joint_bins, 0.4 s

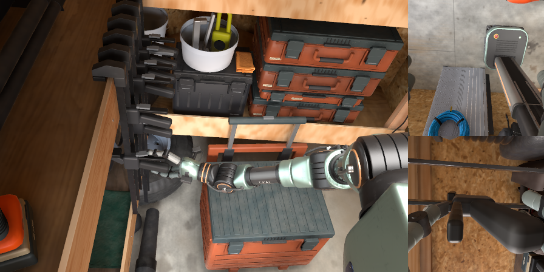R joints -15 33 63 -143 -31 -5, 473 -570 950, 96 -27 -9, -12 -11 -99, 82, tips 0 -47 145, 12 55 146, -12 50 146. L joints 14 125 137 125 -75 128, 309 324 1336, 0 0 -100, 0 -100 0, 126, tips 0 75 145, 12 -74 147, -12 -74 147. Torso joints 895. Camera 389 95 1901, -6 -63 -77, -100 -1 8

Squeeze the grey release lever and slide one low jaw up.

106 148 168 195 139 79 163 128 129 128 128 129 128 128 128 128 127 130 128 129 130 127 255 128 128 128 128 128 128 128 128 128 128
